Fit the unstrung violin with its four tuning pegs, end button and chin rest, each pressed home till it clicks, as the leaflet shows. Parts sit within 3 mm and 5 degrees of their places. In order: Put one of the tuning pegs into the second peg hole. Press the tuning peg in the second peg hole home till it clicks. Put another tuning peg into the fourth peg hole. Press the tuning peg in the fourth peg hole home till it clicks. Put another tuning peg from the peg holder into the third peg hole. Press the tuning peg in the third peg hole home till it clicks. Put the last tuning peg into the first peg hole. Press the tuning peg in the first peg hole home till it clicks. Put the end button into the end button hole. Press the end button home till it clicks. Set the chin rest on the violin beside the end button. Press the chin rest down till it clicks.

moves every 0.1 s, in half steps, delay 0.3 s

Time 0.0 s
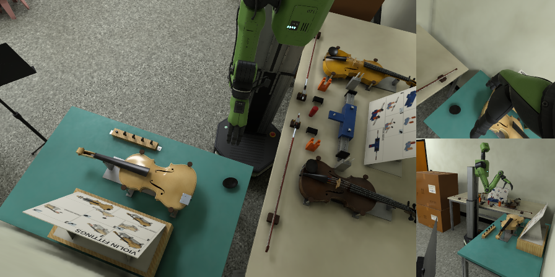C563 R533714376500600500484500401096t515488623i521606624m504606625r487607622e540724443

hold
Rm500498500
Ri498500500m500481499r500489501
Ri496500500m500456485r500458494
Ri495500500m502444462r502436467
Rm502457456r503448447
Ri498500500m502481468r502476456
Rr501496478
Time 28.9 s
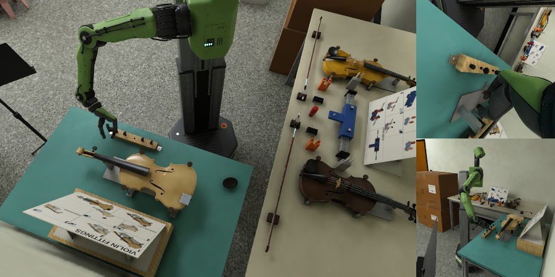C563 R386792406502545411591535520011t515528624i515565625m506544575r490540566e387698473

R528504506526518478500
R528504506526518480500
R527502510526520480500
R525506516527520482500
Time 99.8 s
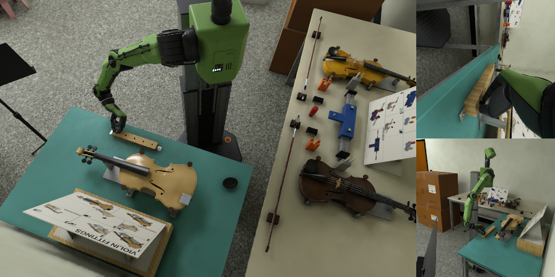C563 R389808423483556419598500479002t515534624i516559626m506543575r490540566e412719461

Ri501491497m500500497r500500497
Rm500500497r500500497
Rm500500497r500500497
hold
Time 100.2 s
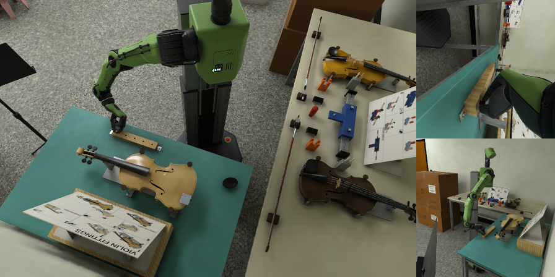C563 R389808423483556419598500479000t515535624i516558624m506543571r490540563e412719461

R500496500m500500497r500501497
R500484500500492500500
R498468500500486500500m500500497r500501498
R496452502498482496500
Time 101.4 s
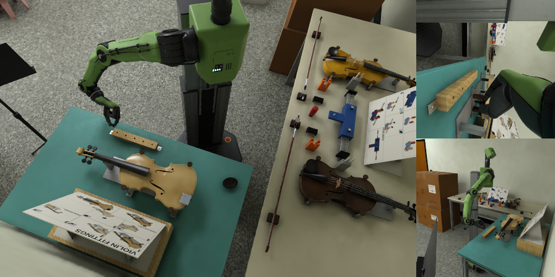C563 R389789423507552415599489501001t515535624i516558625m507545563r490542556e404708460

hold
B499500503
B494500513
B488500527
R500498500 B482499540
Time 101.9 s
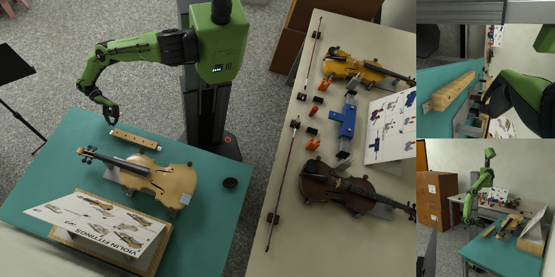C563 R389788423509552415599488503001t515535624i516558625m507545563r490542556e403707459

R500498500 B477499551
B472499561
R502500498500500500500 B469498568
B467498575
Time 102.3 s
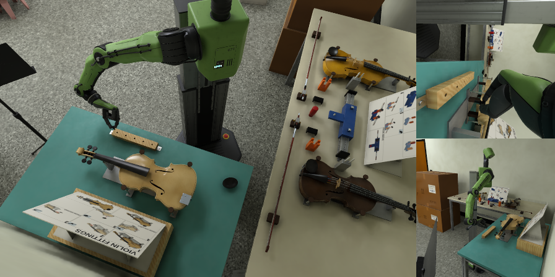C563 R391788417517552416599488512001t515535624i516558625m507545563r490542556e402707456

B465498576
B465498576
B467498574
B470498568
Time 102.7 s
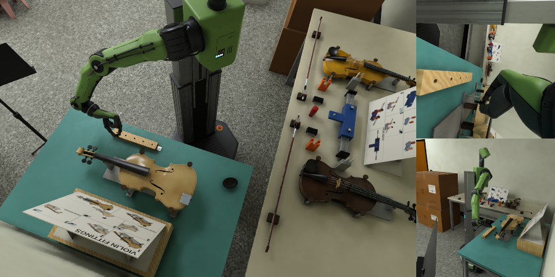C563 R397788406534552422594488532001t515535624i516558625m507545563r490542556e400707446

B474498559
B479499548
R500500500 B484499535
B490499522
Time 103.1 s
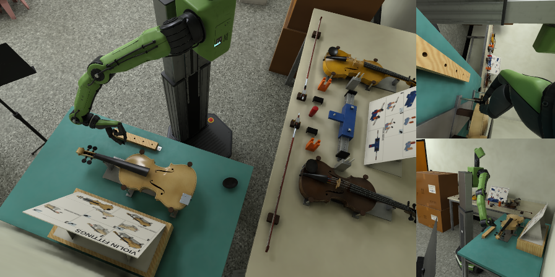C563 R406788396549552430585488551001t515535624i516558625m507545563r490542556e400707436

R500500502
R500500502
hold
hold
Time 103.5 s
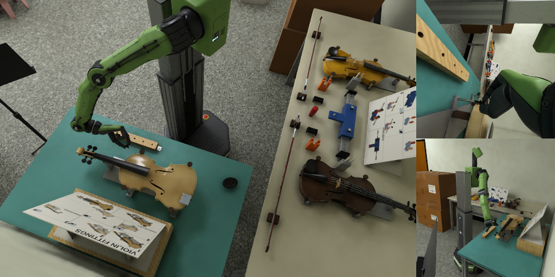C563 R410788393556552435580488559001t515535624i516558625m507545563r490542556e401707431

R523510508500500496500 B500500500
R549520516502500494500
R575526522503502492500
R590528525503502490500
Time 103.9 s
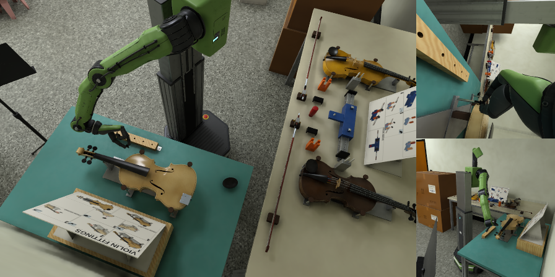C563 R410788393555552435580488559001t515535624i516558625m507545563r490542556e401707431

R602526526503504490500
R605522522505506490500
R607518518503508492500
R608514510502508494500
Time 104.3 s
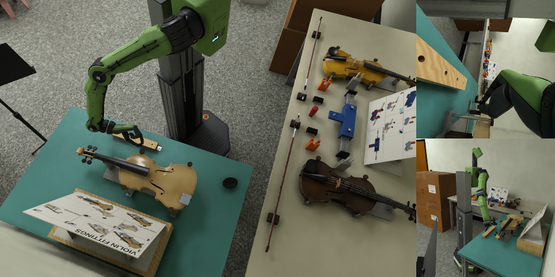C563 R427794398558549435580482557001t515535624i516558625m507545563r490542556e400707435

R608512502500510496500
R609512492498512496500t502510497i501492498r499501499
R606512478496514498500
R603512466494516500500
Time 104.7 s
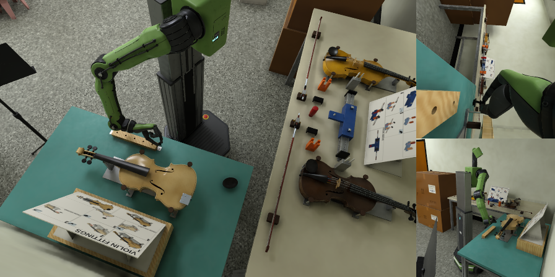C563 R449798401556547432582476552001t515535624i516558625m507545563r490542556e401710442

R602512458494518500500i502490497
R600510454492518501500
R596508449492518505500
R597506445493518508500
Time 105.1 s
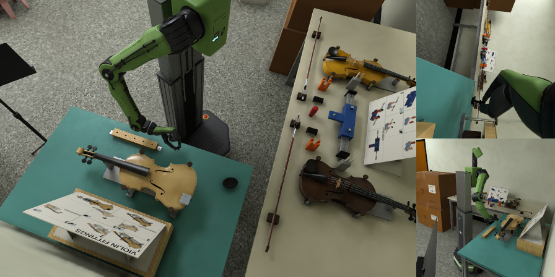C563 R472800395549544425587477543001t516536624i516558625m507545563r489543555e406717447

R593502441493518510500
R591500437495516512500
R585498432495516514500
R580496426497516516500
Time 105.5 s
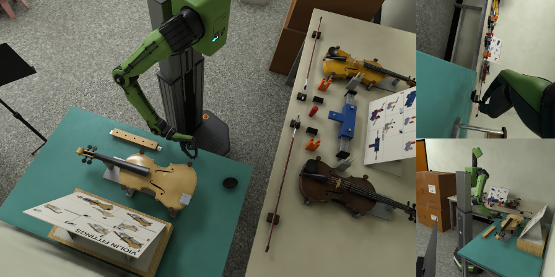C563 R492802384537541416593482532001t516536624i516558625m507545563r489543555e416729450

R574496422498514520500
R573492417498514524500
R569492413500514526500
R563494411504514528500
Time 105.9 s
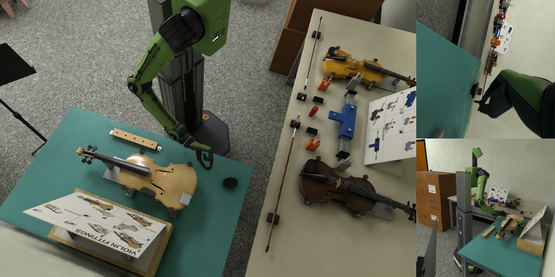C563 R509802369522541411598494521001t516536624i516558625m507545563r489543555e429740447

R559498412508514531500
R556502418509514533500
R550506430513510533500
R541506439515508533500
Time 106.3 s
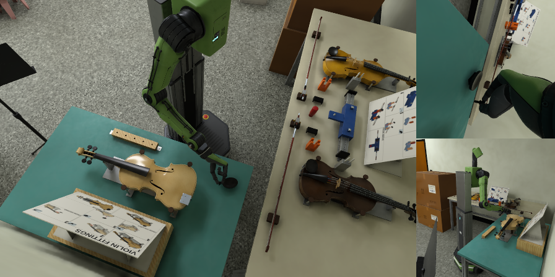C563 R523800350504544410599513511001t516536624i516558625m507545563r489543555e445748438

R532508450517506533500
R525508458519506534500
R517508467522504532500
R510506475522502532500
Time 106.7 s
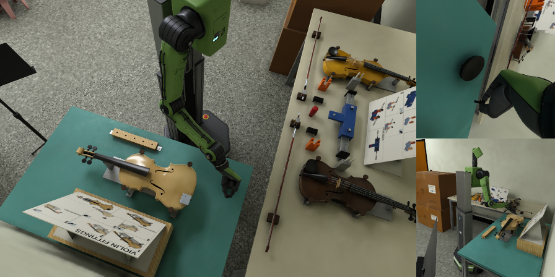C563 R532802336486551415593536506001t516536624i516558625m507545563r489543555e465750425

R502506480524502532500
R495504484524502530500
R491500487524500530500
R487498491524498528500
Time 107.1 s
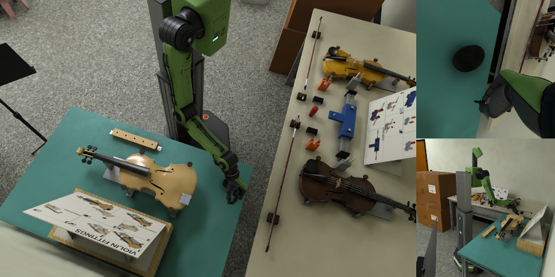C563 R534804329471558424582556511001t516536624i516558625m507545563r489543555e480747415

R483494493526498528500
R476492496526498528500
R474488500526498528500
R470486504528496526500
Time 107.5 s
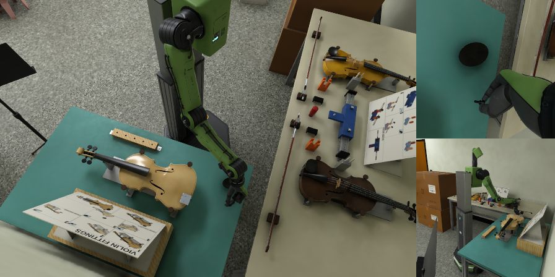C563 R532804327459563434569569523001t516536624i516558625m507545563r489543555e490742406

R465482505528496526500
R461482507528496524500
R457480509528496524500
R453476510530496524500
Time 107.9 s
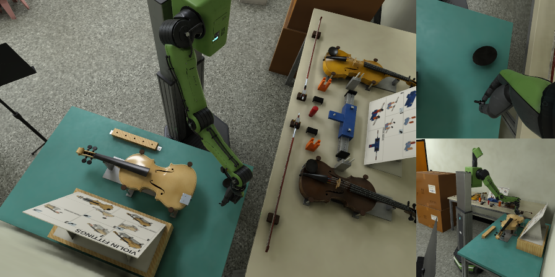C563 R525802327447565445553576539001t516536624i516558625m507545563r489543555e497735398

R447474514530494522500
R442474518530494522500
R436474521526496522500
R434474521523498520500
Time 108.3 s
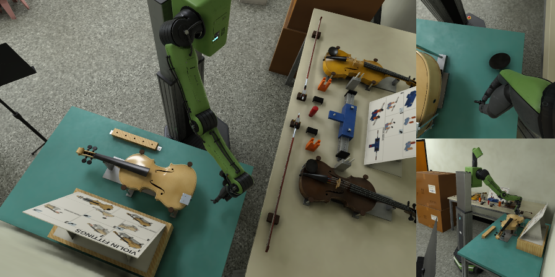C563 R517798329439565456540574554001t516536624i516558625m507545563r489543555e501729391

R448486518511498513500
R467494513499500508500
R485498509
hold
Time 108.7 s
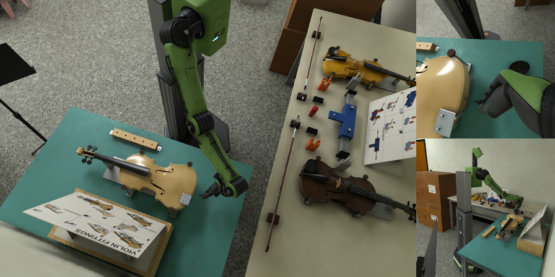C563 R503792334430562466526567570001t516536624i516558625m507545563r489543555e498727389

hold
hold
hold
R498502502494504500500
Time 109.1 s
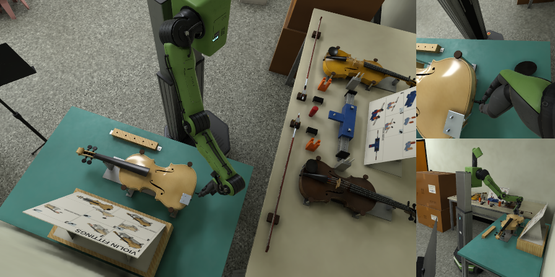C563 R500792335428561465525568569001t516536624i516558625m507545563r489543555e494730390

R498502502490508501500
R496502504492508501500
R496500502
R494500502
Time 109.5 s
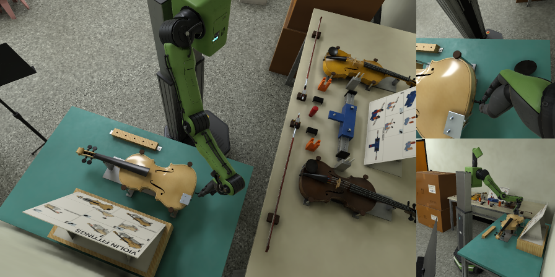C563 R499792335428560465525569567001t516536624i516558625m507545563r489543555e493731391

R494500502498500500500
R494500504
R494500504498500500500
hold
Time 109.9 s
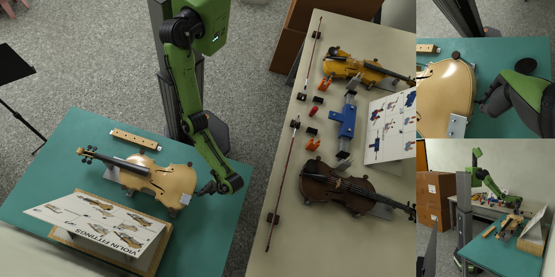C563 R498792336426558466527572564001t516536624i516558625m507545563r489543555e492732392

hold
R498500502500500500500
hold
hold
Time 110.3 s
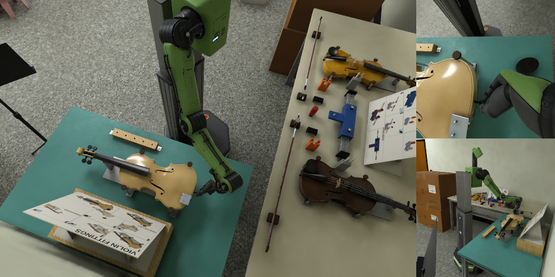C563 R498792336426558465527573563001t515536624i516558625m507545563r489543555e490733393

R494500502498500500500
R490500503
R488500503498500502500
R488500503498500502500t504509497
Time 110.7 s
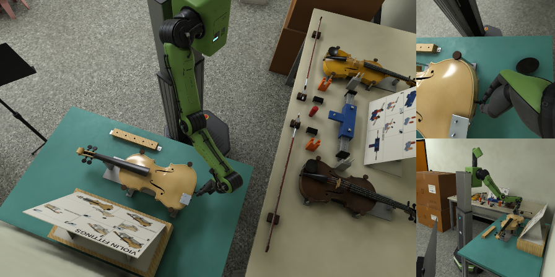C563 R497792336426558465527573563001t515536624i516558625m507545563r489543555e490733393

R490500503
Rt504507498i501492497
R498500500t501502499i500497499
R500502498502500500500t500499500i500501500
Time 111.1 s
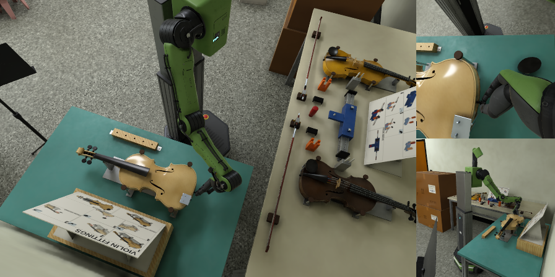C563 R496792337426557463526574562001t514536623i516558625m507545563r489543555e488735394

Rt500498500i500502500
R500500496t500497500i500504500
R501504484502500498500t500496500i500504500
R504506472504500498500t500493500i499507500m500499505r500498504
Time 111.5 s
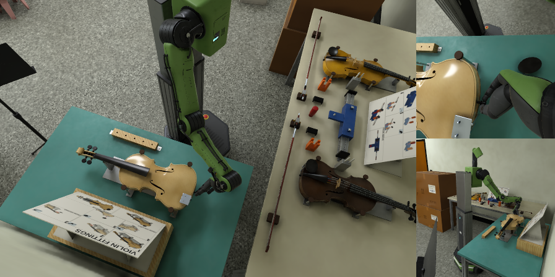C563 R496792337426557464526574562003t514534623i516559625m507545563r489543555e488735394

R514498473508500497500t500495501i499505500m500499504r501497506
R525486482508500497500m500499508r501498507
R521478492r500499506
R506476500498500500500t501499500m500501504r500500505
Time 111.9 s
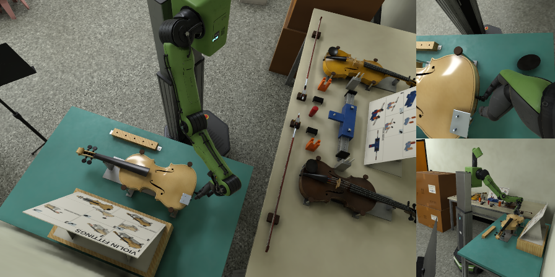C563 R496793334426558465527573563009t514530623i516564625m507544564r489543556e491732391

R492484505494500502500m500500502
R483492507494500502500m499500502
R479498508494500504500
R479498510492500503500m500500502
